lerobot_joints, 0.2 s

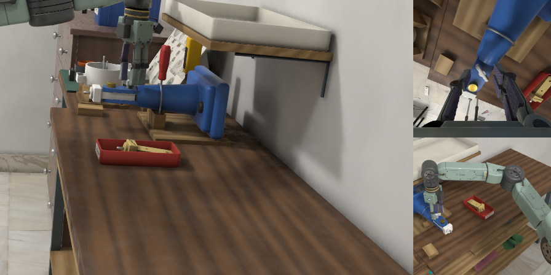R joints 15 105 -87 76 -76 97 27, 765 247 139, 0 0 -100, 58 -81 0, 47. Torso joints 618. Camera 687 -1440 471, 17 95 -27, 98 -14 13
{"j1.pos": 14.6, "j2.pos": 105.2, "j3.pos": -86.6, "j4.pos": 76.0, "j5.pos": -76.1, "j6.pos": 96.9, "j7.pos": 27.0, "grip.pos": 39, "t1.pos": 618.5}

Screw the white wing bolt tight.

{"j1.pos": 14.7, "j2.pos": 104.4, "j3.pos": -85.8, "j4.pos": 76.3, "j5.pos": -77.1, "j6.pos": 97.4, "j7.pos": 10.9, "grip.pos": 6, "t1.pos": 618.5}
